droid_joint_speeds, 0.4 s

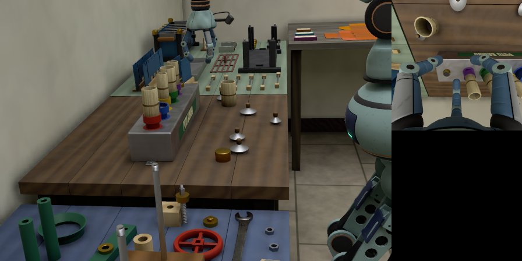R joints 18 30 88 3 55 -80, 514 -163 995, 0 1 -100, 49 87 1, 62, tips 0 -39 147, 34 19 147, -34 19 147. Torso joints 288. Base. Camera 252 1434 1352, 17 -92 -35, -98 -16 -6

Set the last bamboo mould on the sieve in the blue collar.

[0.35, 0.08, 0.29, 0.07, -0.36, -0.41, 0.56, 0.000, 0.000, 0.000, 0.000, 0.000, 0.000, 0.000, 0.000, 0.000, 0.000, 0.000, 0.000, 0.000]
